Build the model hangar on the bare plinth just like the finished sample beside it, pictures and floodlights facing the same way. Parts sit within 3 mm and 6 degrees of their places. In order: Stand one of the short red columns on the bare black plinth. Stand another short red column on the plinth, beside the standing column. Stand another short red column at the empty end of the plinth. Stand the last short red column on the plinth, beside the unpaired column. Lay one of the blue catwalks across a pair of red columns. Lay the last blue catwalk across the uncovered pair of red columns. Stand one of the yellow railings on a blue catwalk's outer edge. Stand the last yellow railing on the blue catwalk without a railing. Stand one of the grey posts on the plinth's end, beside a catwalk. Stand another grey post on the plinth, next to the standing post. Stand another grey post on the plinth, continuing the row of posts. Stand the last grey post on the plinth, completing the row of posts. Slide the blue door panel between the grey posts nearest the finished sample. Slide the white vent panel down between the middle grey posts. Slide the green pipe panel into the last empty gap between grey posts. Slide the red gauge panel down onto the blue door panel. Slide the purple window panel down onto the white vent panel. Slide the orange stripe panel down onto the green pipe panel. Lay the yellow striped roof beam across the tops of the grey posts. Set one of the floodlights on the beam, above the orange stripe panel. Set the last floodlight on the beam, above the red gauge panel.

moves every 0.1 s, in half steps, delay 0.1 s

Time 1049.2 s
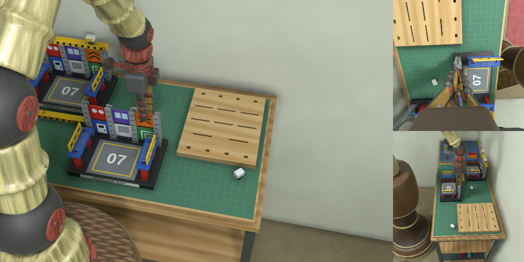C550 R461733465500600500479500402003e440581397

hold
hold
R499498498
R499498498500502500510
R499498498500500500509
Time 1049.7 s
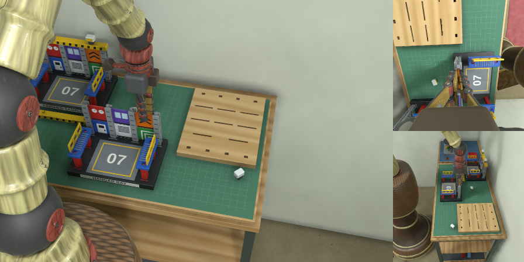C550 R461733465500600500479500402003e441582397

R501498497500500500500
hold
R501498497
hold
